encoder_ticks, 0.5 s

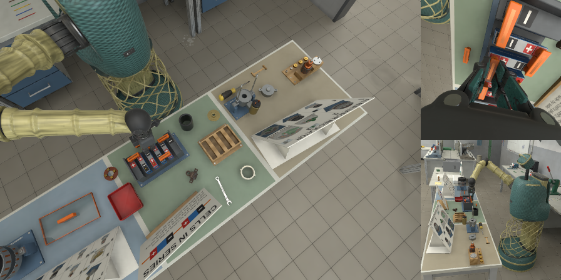R joints 129 42 51 116 108 78 -24, 648 -205 118, -1 -17 -99, 100 -8 0, 15. Torso joints 491. Base. Camera 1000 -151 960, -23 20 -95, 64 77 1
3521,2522,2631,3372,3281,2940,1779,15,491,0,0,2048

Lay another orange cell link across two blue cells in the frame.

3517,2522,2629,3373,3277,2935,1782,0,491,0,0,2048
